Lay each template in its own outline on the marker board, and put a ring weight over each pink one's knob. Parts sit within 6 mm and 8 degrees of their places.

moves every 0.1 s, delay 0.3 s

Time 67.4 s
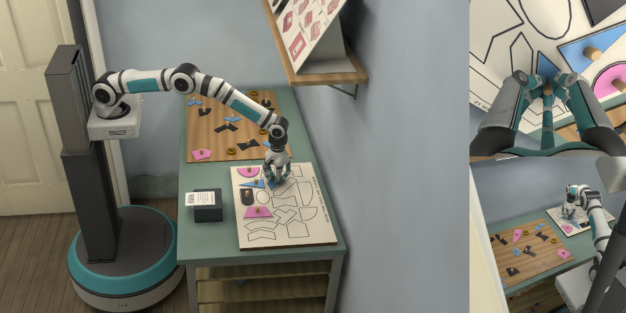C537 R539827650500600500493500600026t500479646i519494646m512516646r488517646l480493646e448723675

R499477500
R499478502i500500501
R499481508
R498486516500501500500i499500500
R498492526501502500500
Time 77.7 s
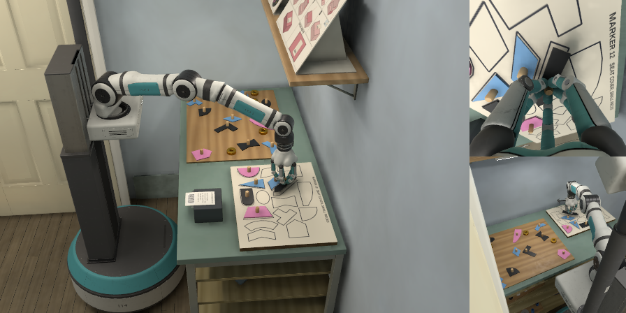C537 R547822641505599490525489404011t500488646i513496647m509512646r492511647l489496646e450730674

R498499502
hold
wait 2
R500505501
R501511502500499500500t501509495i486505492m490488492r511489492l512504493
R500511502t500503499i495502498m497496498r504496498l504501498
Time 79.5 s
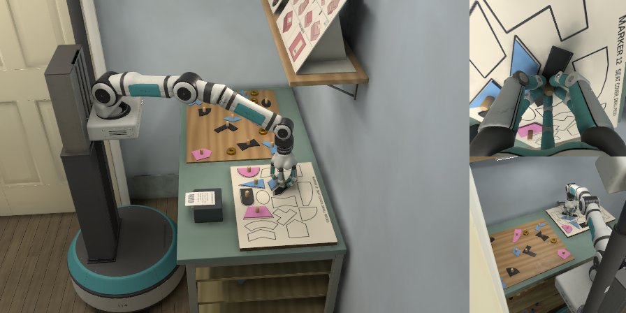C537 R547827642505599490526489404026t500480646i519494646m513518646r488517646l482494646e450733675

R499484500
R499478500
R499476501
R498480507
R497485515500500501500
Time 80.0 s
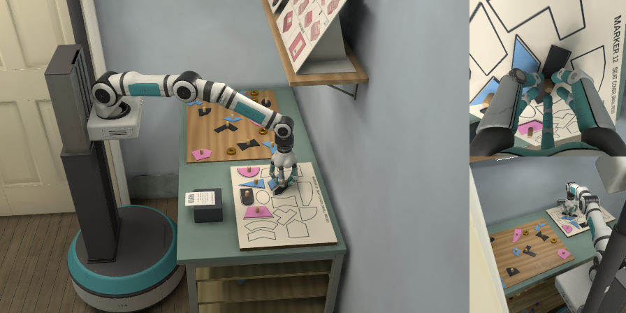C537 R547824642505599490526489404034t500476647i524492647m515520647r486520646l477493647e450731675

R496491525
R495496533501500501500
R493498543501500501500
R492499551
R492499556500500501500
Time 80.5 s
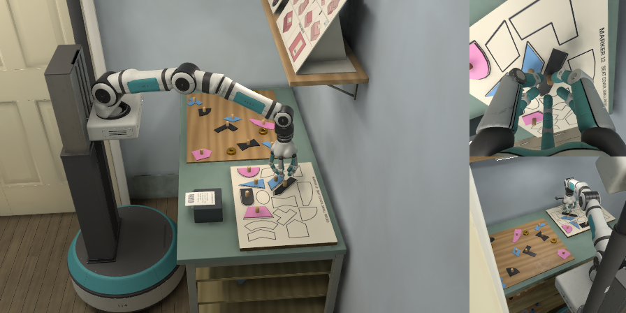C537 R546815648504599490526490404033t500476647i523492647m515520647r486520646l477493647e449723678

R492499556500500502500
R492499556
R492499555501500501500
R492498555501500501500
R492499555501500502500
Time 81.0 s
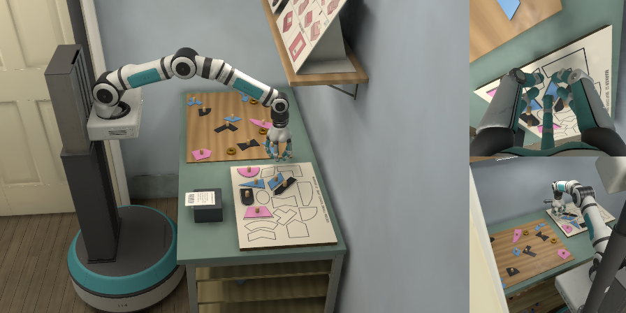C537 R543815675502600491526491404033t500476647i523492647m515520647r486520646l477493647e448713690

R492499556
R492499555501500501500
R492499555501500501500
R492499554
R492499555501500501500
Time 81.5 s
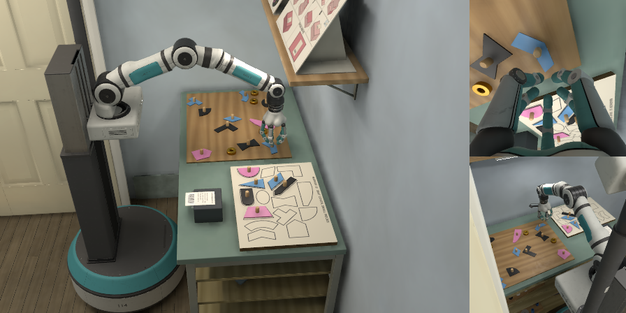C537 R539815705500600491526492404033t500476647i523492647m515520647r486520646l477493647e446710704

R493499555501500501500
R492499555501500502500
R492499554
R493499548
R494499540500500501500
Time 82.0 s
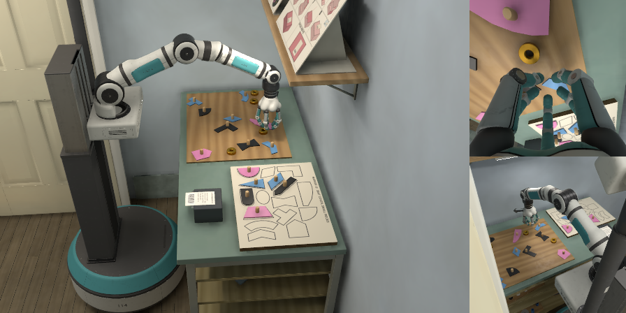C537 R535815735498600492526493404033t500476647i523492647m515520647r486520646l477493647e445712718

R495500530
R496503521501500501500
R498502511
hold
R499498500
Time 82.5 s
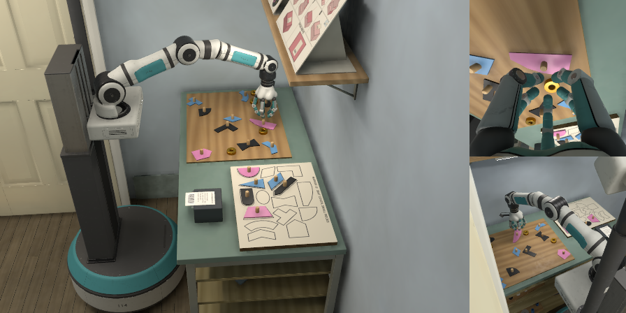C537 R532815759495600492526493404033t500476647i523492647m515520647r486520646l477493647e445719729

hold
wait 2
R499499498
R499499497
hold
hold
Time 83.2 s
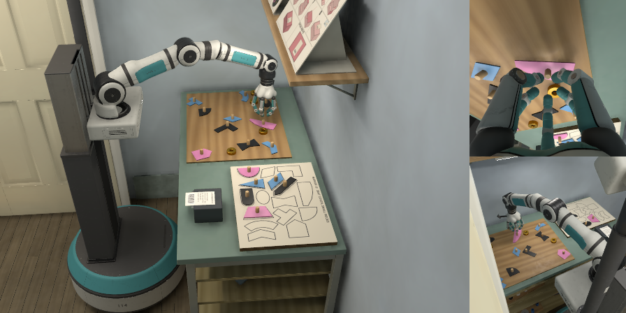C537 R532816763495600493526494404033t500476647i523492647m515520647r486520646l477493647e445721731

hold
R499508499
R498517498t500502500i498501500m498498500r500499500l502500500
R498523498t500505500i495502500m497496500r502496500l505501500
R499523499t500505500i495502500m496495500
R499518499t500505500i494502500m496495500r503496500l505502500
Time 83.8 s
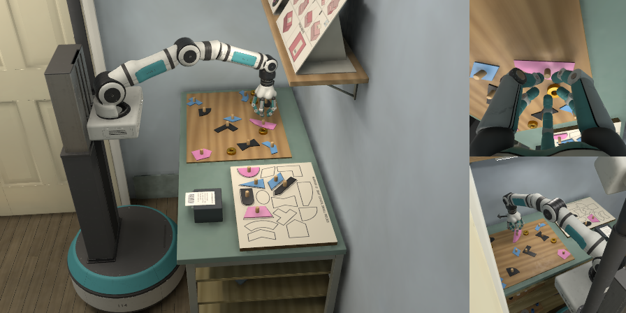C537 R532817762495600493526494404033t500476647i523492647m515520647r486520646l477493647e445722730

R499511499t500505500i494502500m496495500r503496500l505502500
R499504499t500505500i494502499m496495499r503496500l505502500
Rt500505500i494502499m496495499r503496500l506502500
Rt500505500i494502500m497495500r503496500l506502500
Rt500500499i495502500m500499500r503496500l501500499
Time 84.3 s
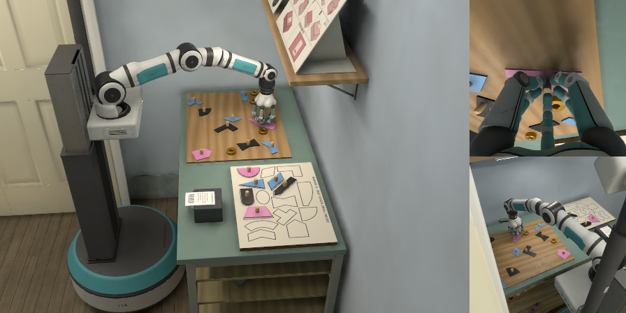C537 R532828762495600493526494404021t500482647i517494647m510514647r488516647l482494647e447728731

Rt500506497i492503495m495492495r505493496l510503495
Rt500519487i475508480m484478480r515479482l527508480
Rt500529479i464512465m477468466r523470467l539512465
Rt500524484i469510474m481473474r519474475l533511473
R499493499t500520487i474509479m483477479r516478480l529509478
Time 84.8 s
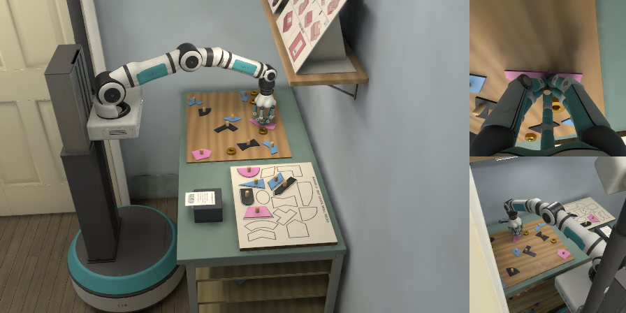C537 R531828762495600493526494404013t500486647i512496648m508511647r491512648l485495648e447728731

R499482499t500517490i477507483m485480483r514481484l525508482
R500474498500498500500t500515491i479507485m487482485r513483485l523507484
R501470495500494500500t500514492i481506487m488483487r512484487l521507486
R502474491501490500500t500513493i482506488m489484488r511485488l520506487
R504478488501486500500i483505489r510485489l519506488
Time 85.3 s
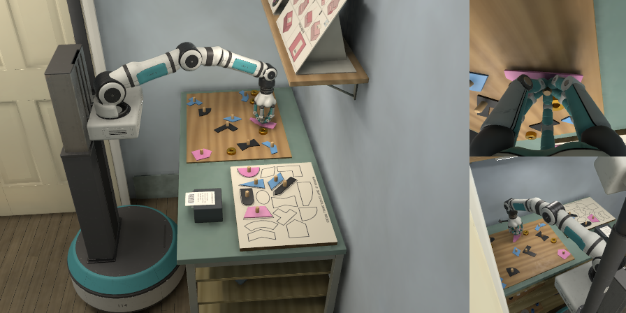C537 R531826762495600493526494404010t500488646i511496646m507510646r492511646l487496647e446726731

R506486485501483500500t500512493m489485489r510486489
R507494482501481500500
R508498480502480500500m490486489
R508499480501480500500r510486490l519506489
R508498479501480500500m489485489r510485489l519506488
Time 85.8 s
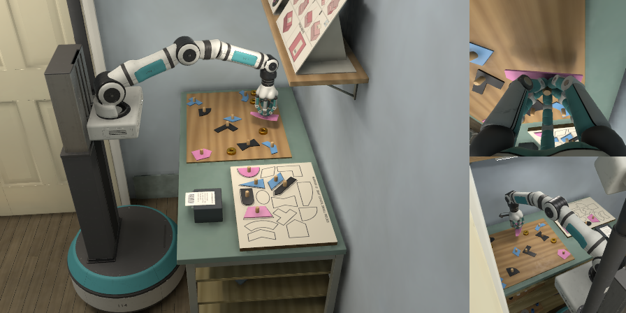C537 R534814758497600493546495411010t500487646i511496646m507510646r492511646l487496647e445719728

R508499480501480500500
R508498479501480499500
R508499480501480499500
R508498480500480499500
R508499480500481500500
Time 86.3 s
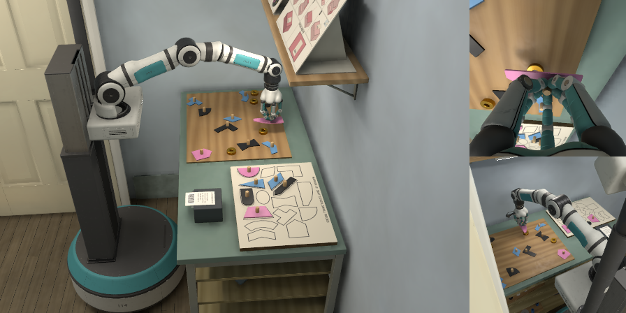C537 R539814747499600495575497434011t500487646i511496646m507511646r491511646l486496647e447718723

R508499480500481500500
R508499479500480499500
R508498480500480499500
R508498480500480499500
R508499479500480499500
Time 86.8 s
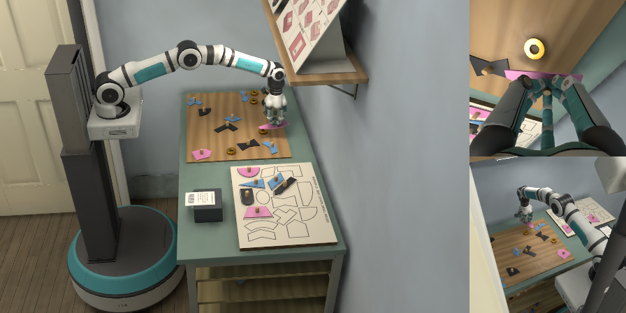C537 R544814737501600495594497465011t500487646i511496646m507511646r491511646l486496647e448719718

R508499480500480500500
R508499480500480500500
R508499480500480499500
R508499479500481499500
R508499479500481499500
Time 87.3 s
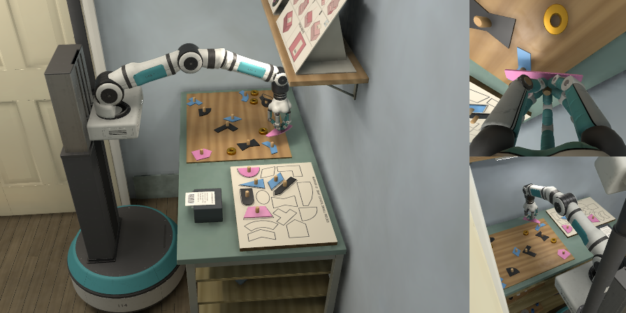C537 R549814726504600496600496503011t500487646i511496646m507511646r491511646l486496647e450721712

R508499480499480499500
R508498480499480498500
R507499482499481499500
R506499484499482499500
R504499487499484499500
